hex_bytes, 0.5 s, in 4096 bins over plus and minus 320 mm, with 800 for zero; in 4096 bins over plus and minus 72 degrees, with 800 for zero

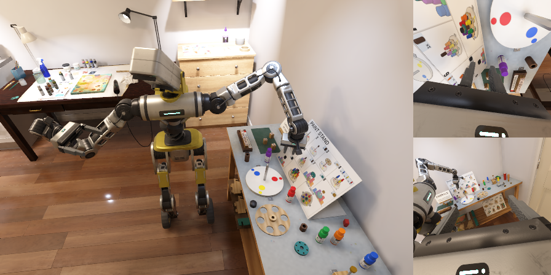R -458 569 647, 96 19 -21, -22 3 -97, 110. L 409 819 836, 7 97 25, -96 0 28, 31. Base. Camera 983, -1 65 76, 100 2 0

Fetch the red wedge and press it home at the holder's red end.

8008008008008008000007FE7FE802800800800B81BDF801806
